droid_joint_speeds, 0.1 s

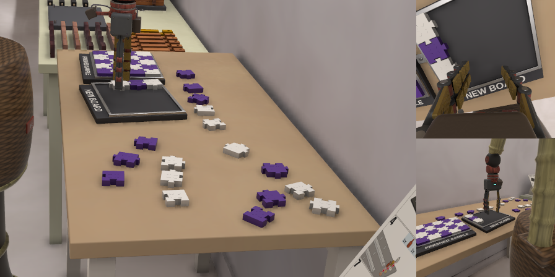R joints -14 1 38 116 1 26 9, 413 99 78, 0 1 -100, 7 -100 -1, 61. Torso joints 265. Base. Camera 667 -1633 659, 0 92 -39, 100 4 9

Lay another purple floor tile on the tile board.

[0.66, 0.01, -0.01, -0.01, 0.02, 0.02, 0.16, 0.53, 0.000, 0.000, 0.000, 0.00]
